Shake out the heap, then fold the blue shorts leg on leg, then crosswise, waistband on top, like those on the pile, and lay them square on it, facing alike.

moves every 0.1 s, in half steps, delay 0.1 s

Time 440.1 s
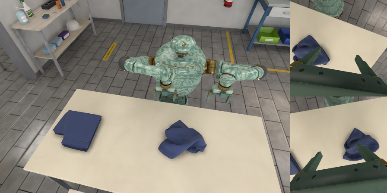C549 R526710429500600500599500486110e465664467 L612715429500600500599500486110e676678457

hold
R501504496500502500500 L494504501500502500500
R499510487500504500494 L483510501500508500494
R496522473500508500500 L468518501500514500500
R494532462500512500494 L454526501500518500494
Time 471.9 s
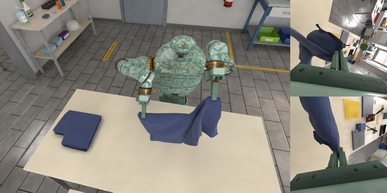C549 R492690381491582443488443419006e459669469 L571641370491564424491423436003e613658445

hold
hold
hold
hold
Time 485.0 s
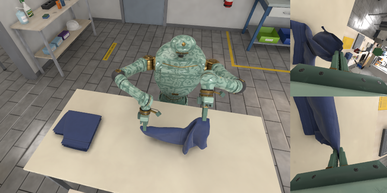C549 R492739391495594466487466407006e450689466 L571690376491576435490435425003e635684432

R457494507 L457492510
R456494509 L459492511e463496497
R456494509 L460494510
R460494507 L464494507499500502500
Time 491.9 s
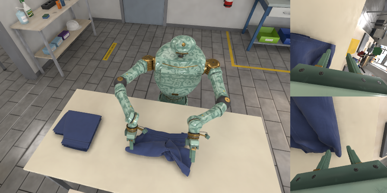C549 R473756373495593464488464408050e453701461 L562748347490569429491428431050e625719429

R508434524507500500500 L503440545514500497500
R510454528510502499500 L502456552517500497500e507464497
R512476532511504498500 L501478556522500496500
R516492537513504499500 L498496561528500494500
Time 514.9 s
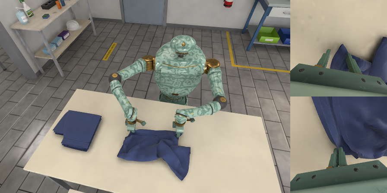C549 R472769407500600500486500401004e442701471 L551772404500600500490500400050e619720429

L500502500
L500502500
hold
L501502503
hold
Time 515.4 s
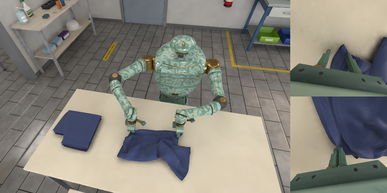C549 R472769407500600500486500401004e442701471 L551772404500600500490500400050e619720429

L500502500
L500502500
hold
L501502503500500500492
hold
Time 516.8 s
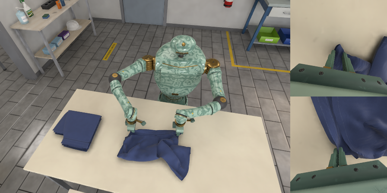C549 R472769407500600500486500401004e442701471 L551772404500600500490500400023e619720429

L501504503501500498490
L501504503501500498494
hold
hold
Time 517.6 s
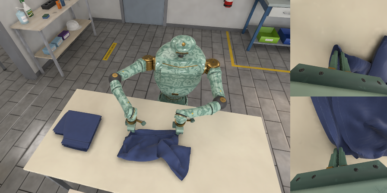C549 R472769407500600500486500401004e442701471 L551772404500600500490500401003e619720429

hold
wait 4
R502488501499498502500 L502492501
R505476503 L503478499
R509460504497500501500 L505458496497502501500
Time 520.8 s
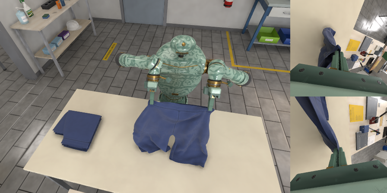C549 R505679397493584446489445417004e461660473 L582679386492584446488445417003e642673438

R527420484476498503500 L527420482478500504500
R527420484476498503500 L527420482478500504500
R528418483478500504500 L525420483477500502500
R528420483479500503500 L527420484477500502500
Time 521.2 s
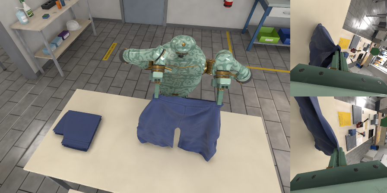C549 R510665394491575434491434426004e468654474 L587665383491576435490435425003e642670440

R527418482477500502500 L527420484476500503500
R527418482476500503500 L525418483476500503500
R525420483476500503500 L525420483477500502500
R523426484479500503500 L522428486479500503500
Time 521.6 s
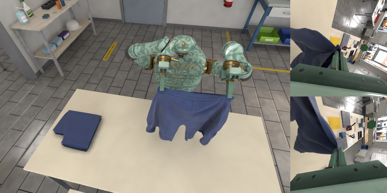C549 R516646389490563423492422438004e478649475 L593646378489563423491422438003e641666441

R519434486482500502500 L518438488482500502500
R514452490484500502500 L516452491486498503500
R509466494489500502500 L511464495489498502500
R504480498 L504480498
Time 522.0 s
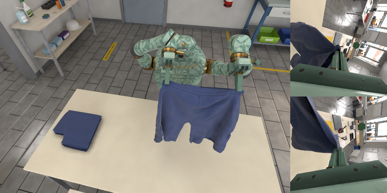C549 R521632386489552415493415448004e486646475 L597633375489553416493415448003e638663443

R502492501497500501500
hold
R499498502
hold
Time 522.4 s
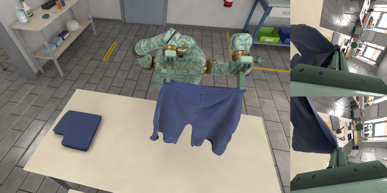C549 R521630386489550414494413450004e487645475 L598631374489550414493414450003e638663443

hold
hold
hold
hold
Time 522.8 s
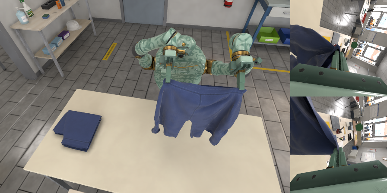C549 R521630386489550414494413450004e487645475 L598631374489550414494414450003e638663443

hold
hold
hold
hold
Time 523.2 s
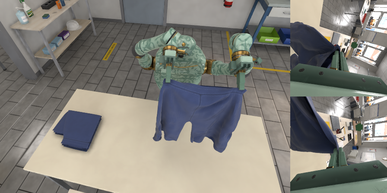C549 R521630386489550414494413450004e487645475 L598631374489550414494414450003e638663443

hold
hold
hold
hold
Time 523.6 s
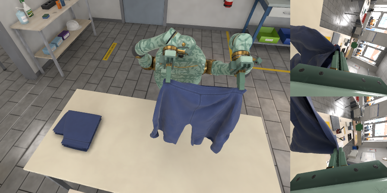C549 R521630386489550414494413450004e487646475 L598631374489550414494414450003e638663443

hold
hold
hold
hold
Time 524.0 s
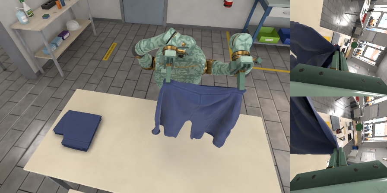C549 R521630386489550414494413450004e487645475 L598631374489550414494414450003e638663443

hold
hold
hold
hold
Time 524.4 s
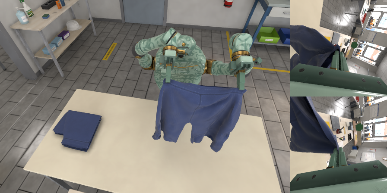C549 R521630386489550414494413450004e487645475 L598631374489550414494414450003e638663443

hold
hold
hold
hold
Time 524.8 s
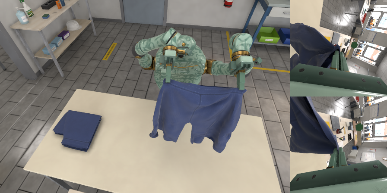C549 R521630386489550414494413450004e487646475 L598631374489550414494414450003e638663443

hold
hold
hold
hold
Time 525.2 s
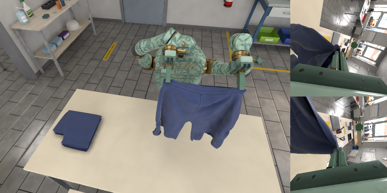C549 R521630386489550414494413450004e487645475 L598631374489550414494414450003e638663443

hold
hold
hold
hold
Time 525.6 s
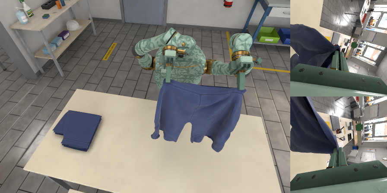C549 R521630386489550414494413450004e487646475 L598631374489550414494414450003e638663443

hold
hold
hold
R498498503 L503498502
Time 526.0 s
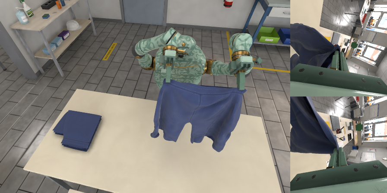C549 R521630386489550414494413450004e487646475 L598631374489550414494414450003e638663443

R493498503 L506498502
R493498503 L506498502
R493498503 L506498502
R492496504 L506498502
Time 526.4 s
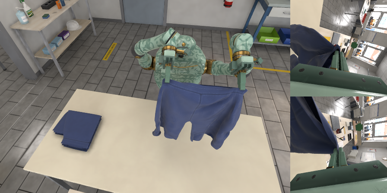C549 R520630386489550414494413450004e487646475 L599631374489550414494414450003e638663443

R491496503 L508498503
R492496504 L508498503
R493498503 L509498501
hold
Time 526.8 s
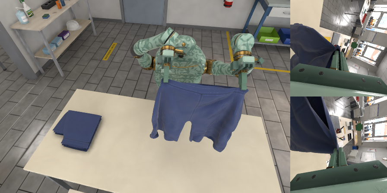C549 R519630386489550414494413450004e485646475 L600631374489550414493414450003e639663443

hold
R501498503 L501498503
hold
hold
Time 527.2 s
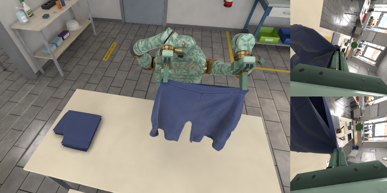C549 R518630386489550414494414450004e485646475 L600631374488550414494414450003e640663443

hold
hold
hold
hold
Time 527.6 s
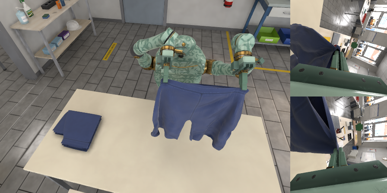C549 R519630386489550414494413450004e485646475 L600631374489550414494414450003e640663443

hold
R496480488 L499480487
R494464472 L496464473
R493456467 L495456468
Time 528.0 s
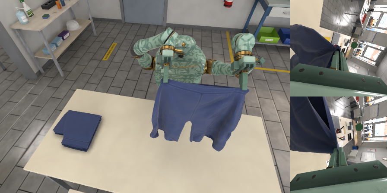C549 R518629385489550414494414450004e487646475 L600630373488551415494414450003e638662443

R494458470 L497460472
R498472482 L499472483
L501488496
R499508512 L501510510
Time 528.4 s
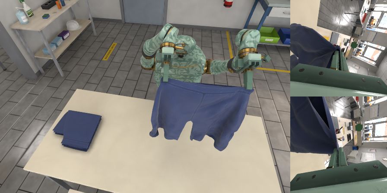C549 R518622379489551414494414450004e504646472 L599622367488551415494414449003e627655447

R501528524 L502528523
R501540532 L503540531
R503544535 L507542533
R506544535 L507542533
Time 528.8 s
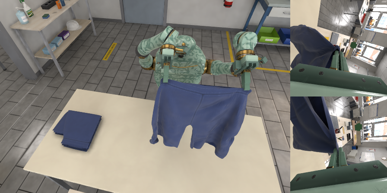C549 R518627382488550414494413451004e491646474 L600627370489550414494413451003e635661443

R504544534 L505542532
R503544535 L505542532
R503544535 L506544530
R502536530 L506536528
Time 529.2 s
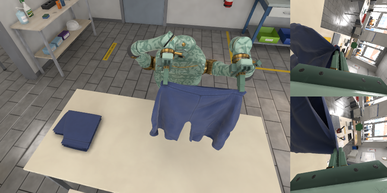C549 R519636389488550414494413451004e479647476 L601637377489550414494413451003e645668442

R501520517 L503520517
R499500502 L501498503
R496476488 L500476486
R496460478 L497460476
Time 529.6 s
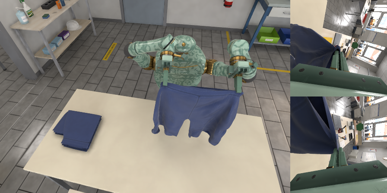C549 R519641392489550414494413450004e475648477 L601641380489550414493414450003e649671442

R496454473 L496454473
R495452471 L496454473
R495452471 L497454472
R496452473 L497454472
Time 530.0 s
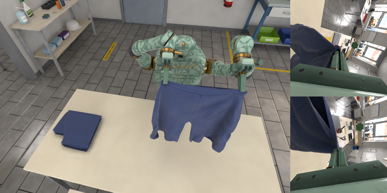C549 R518632386489551415494414450004e484646475 L600633374488551415494414449003e640665442

R494450472 L496452473
R496452473 L497452476
R497468483 L498466484
hold
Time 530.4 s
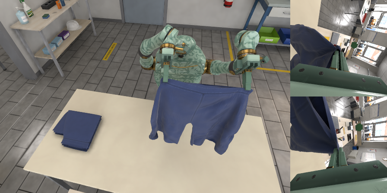C549 R518623379489551415494414450004e500645473 L599624368488551415494414449003e628656446

R499506509 L502508508
R502528523 L503528521
R502542533 L505542529
R503544535 L505544532
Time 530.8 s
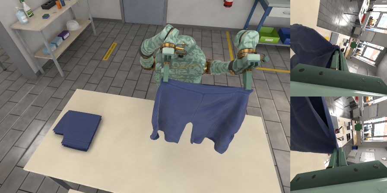C549 R518624380488550414494413451004e496645473 L600625369489550414494413451003e631659444

R505544537 L507542533
R504544534 L507542533
R504544534 L505544532
R504546534 L505544532
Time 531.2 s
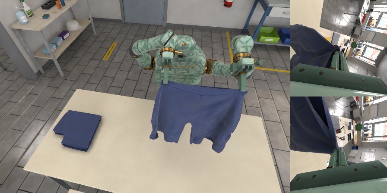C549 R519634387488549414494413451004e482646476 L601634375489550414494413451003e641667441

R502538530 L506538528
R499520519 L503520517
R498490499 L499488497
R494444472 L497442472
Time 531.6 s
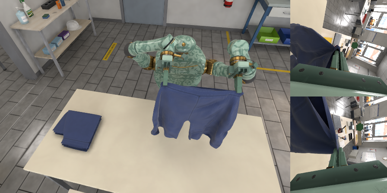C549 R519641392489550414494413451004e475647478 L601642380489550414494413450003e648672441

R492424461 L494422462
R494450477 L496450478
hold
hold
